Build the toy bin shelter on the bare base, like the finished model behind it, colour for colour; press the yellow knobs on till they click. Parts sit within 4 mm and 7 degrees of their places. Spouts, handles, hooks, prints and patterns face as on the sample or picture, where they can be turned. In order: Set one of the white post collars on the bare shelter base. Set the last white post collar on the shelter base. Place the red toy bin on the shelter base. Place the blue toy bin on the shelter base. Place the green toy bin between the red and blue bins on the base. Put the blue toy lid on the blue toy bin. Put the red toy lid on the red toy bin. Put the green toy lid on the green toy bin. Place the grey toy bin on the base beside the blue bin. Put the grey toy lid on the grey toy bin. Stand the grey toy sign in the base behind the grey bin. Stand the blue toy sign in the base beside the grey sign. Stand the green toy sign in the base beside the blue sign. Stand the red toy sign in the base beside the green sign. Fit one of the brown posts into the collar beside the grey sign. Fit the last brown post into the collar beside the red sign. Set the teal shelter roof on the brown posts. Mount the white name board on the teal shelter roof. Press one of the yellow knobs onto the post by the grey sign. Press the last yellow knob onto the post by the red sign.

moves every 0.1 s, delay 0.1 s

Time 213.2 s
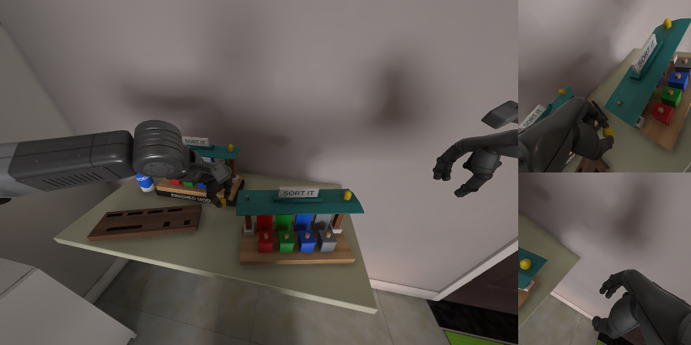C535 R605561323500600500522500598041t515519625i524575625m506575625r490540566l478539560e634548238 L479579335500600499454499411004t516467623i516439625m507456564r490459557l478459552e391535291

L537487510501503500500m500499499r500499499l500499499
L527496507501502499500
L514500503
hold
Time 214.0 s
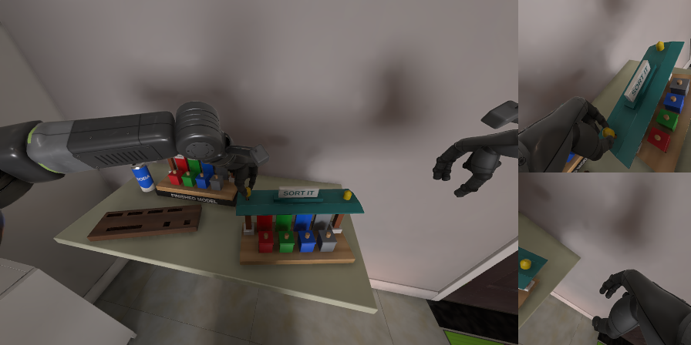C535 R605561323500600500522500598041t515519625i524575625m506575625r490540566l478539560e634548238 L491576338501600500451500413005t516467623i516439625m507455563r490458556l478458551e401533297

hold
L498499499
L497499499
hold
hold
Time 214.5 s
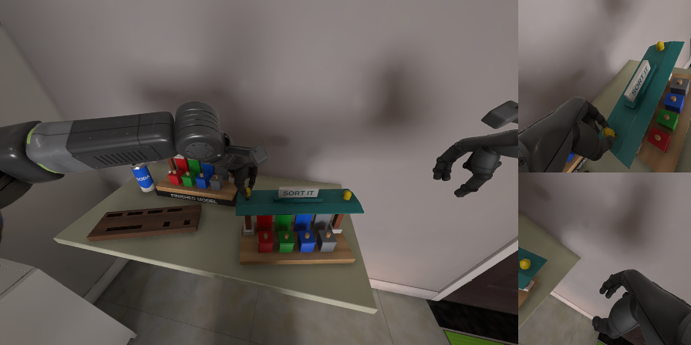C535 R605561323500600500522500598041t515519625i524575625m506575625r490540566l478539560e634548238 L491576338501600500451500413005t516467623i516439625m507455563r490458556l478458551e401533297

hold
L499500498
L499502497502500500500
L499503497
L499504498
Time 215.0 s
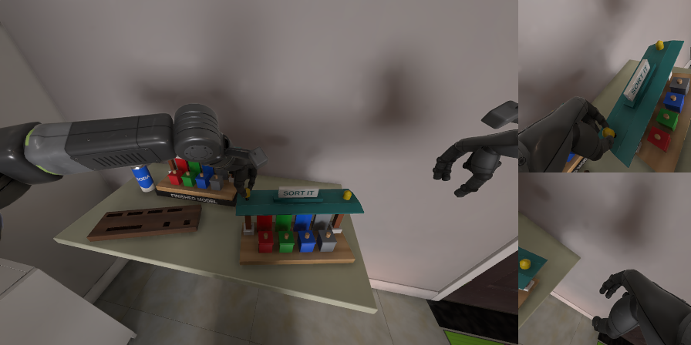C535 R605561323500600500522500598041t515519625i524575625m506575625r490540566l478539560e633548238 L490577337500600502451502413005t516467623i516439625m507455563r490458556l478458551e400533297

L499504499
L499505500
L499504500e501499500
L499504499
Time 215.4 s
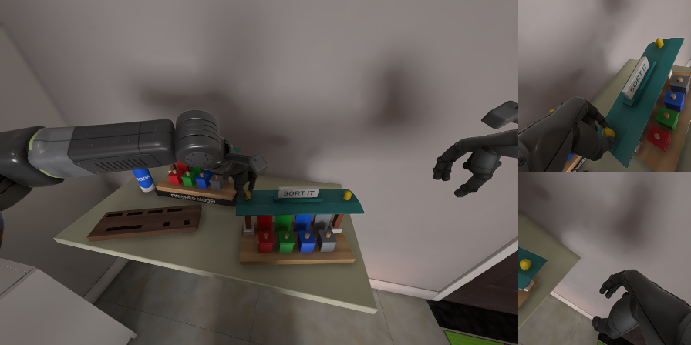C535 R605561323500600500522500598041t515519625i524575625m506575625r490540566l478539560e634548238 L491579337501600502451502413004t516467623i516439625m507455563r490458556l478458551e400534297

L499504499
L499505499
L499505499
L499505499
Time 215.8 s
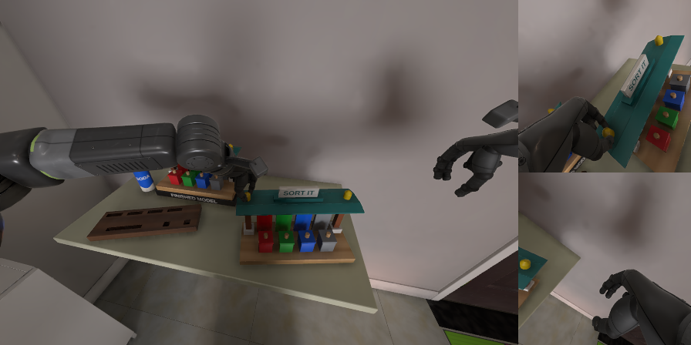C535 R605561323500600500522500598041t515519625i524575625m506575625r490540566l478539560e634548238 L491581337501600502451502413004t516467623i516439625m507455563r490458556l478458551e400534297

L499506499
hold
L499500500500500500500
Lt503482494r500499500
hold
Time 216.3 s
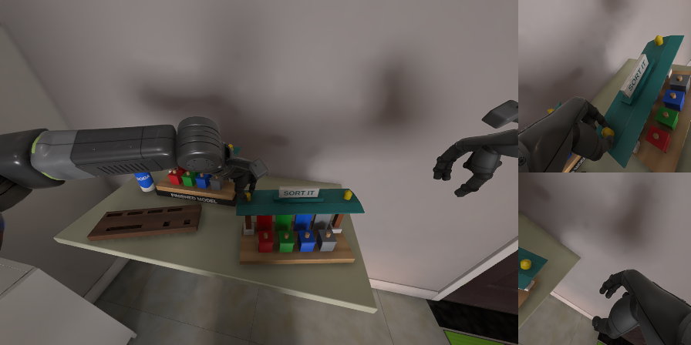C535 R605561323500600500522500598041t515519625i524575625m506575625r490540566l478539560e633548238 L491581337501600503451503413004t516467623i516439625m507455563r490458556l478458551e400534298

hold
hold
hold
L498500499t502483494
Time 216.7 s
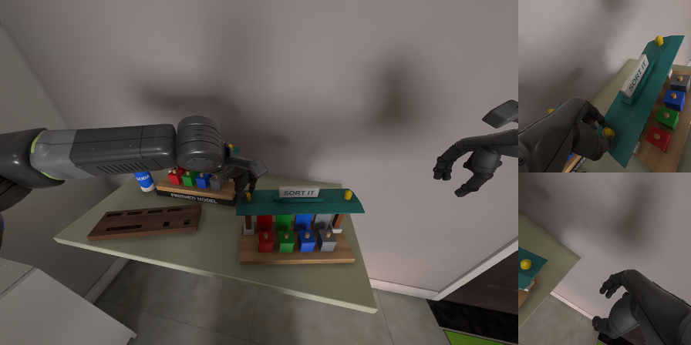C535 R605561323500600500522500598041t515519625i524575625m506575625r490540566l478539560e633548238 L491581337501600503451503413005t516467623i516439625m507455563r490457556l478458551e400534297

Lt501492498i501509498
Lt500501500i500499500
hold
Lt500501500i500499500
L499499500t500502500i500498500
L499497499t500503500i500497500
L498486499t500507500i500493500m500501505r500500503l500500502
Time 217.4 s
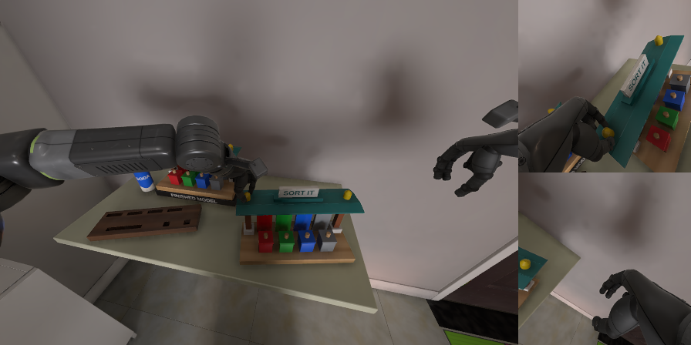C535 R605561323500600500522500598041t515519625i524575625m506575625r490540566l478539560e633548238 L491581337501600502451502413010t516470624i516435625m507455563r490457556l478458551e400534297

L496474497m500501506r500500504l501502505
L485463492i499496500m500500506r500501504l501503504
L473460484t499502501m499500506r500504505l501502504
L463460479m499500505r500503504l500500503
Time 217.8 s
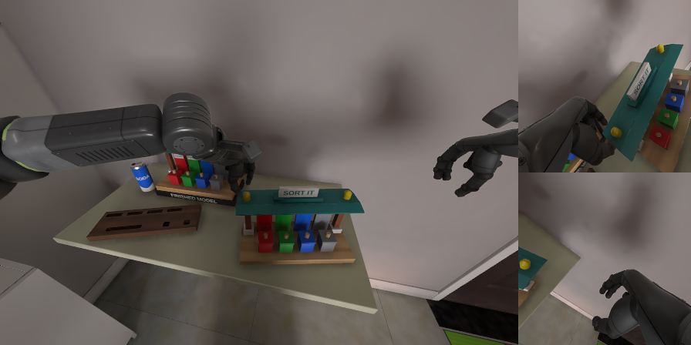C535 R605561323500600500522500598041t515519625i524575625m506575625r490540566l478539560e633548238 L487570335501600503451503413018t516476624i515430625m507456569r490458561l479460556e398531295

L460465477m500500502r500502503l500500503e471491470
L465477480m500500502r500500502
L473489485
L485498492499500501500r500499501
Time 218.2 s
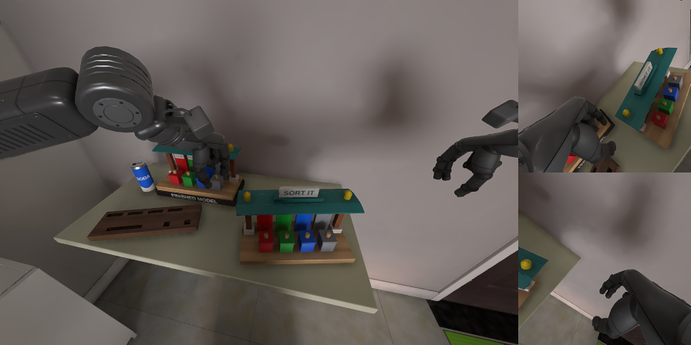C535 R605561323500600500522500598041t515519625i524575625m506575625r490540566l478539560e634548238 L473559328501600503451503413019t515477625i515429625m506457573r490461565l478461559e387528284

Lr500499501
hold
hold
hold
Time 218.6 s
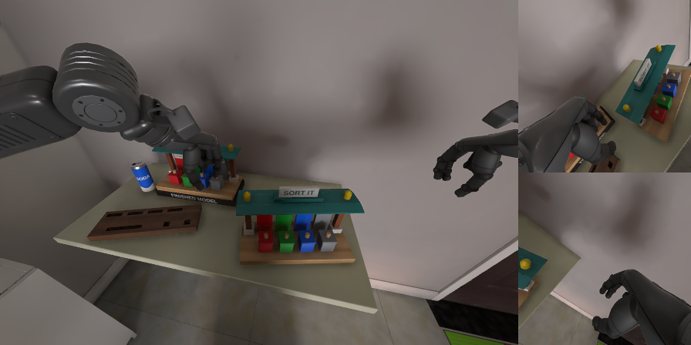C535 R605561323500600500522500598041t515519625i524575625m506575625r490540566l478539560e634548238 L471558326500600502451502413019t515477625i515429625m506457574r490460566l478461559e384529282

hold
hold
hold
hold
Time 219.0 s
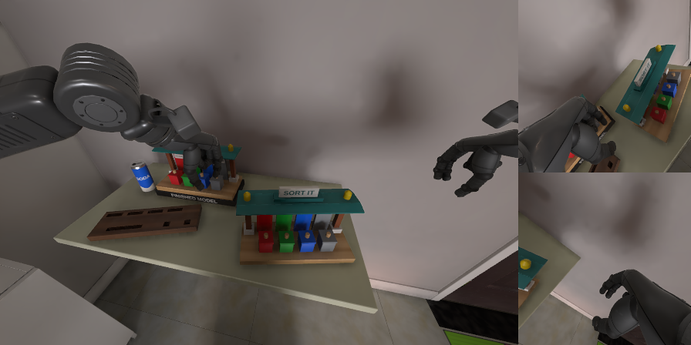C535 R605561323500600500522500598041t515519625i524575625m506575625r490540566l478539560e634548238 L471559326500600502451502413019t515477625i515429625m506457574r490460566l478461559e384529282

hold
hold
hold
hold
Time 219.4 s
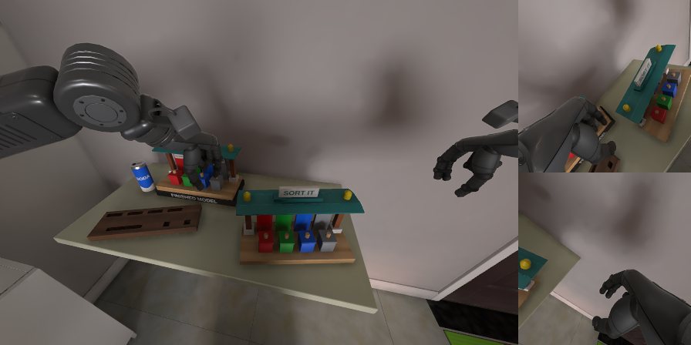C535 R605561323500600500522500598041t515519625i524575625m506575625r490540566l478539560e634548238 L471559326500600502451502413019t515477625i515429625m506457574r490460566l478461559e384529282

done
